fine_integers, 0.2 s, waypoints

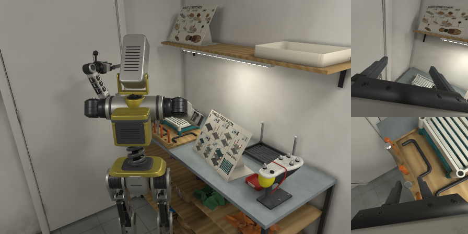R 540 -46 144, 47 16 -87, 33 -94 0, 42. L 491 220 575, 90 -43 -7, -43 -90 -7, 110. Base. Camera -1224 -275 914, 92 5 -38, 4 -100 -3
53958,-4629,14386,-29135,-4919,-7757,4207,49070,22039,57468,20602,-5420,19508,11000,0,0,0

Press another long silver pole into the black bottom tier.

54873,-4287,12740,-29088,-4879,-7796,4207,49069,22040,57474,20596,-5423,19511,11000,-2,-1,-5
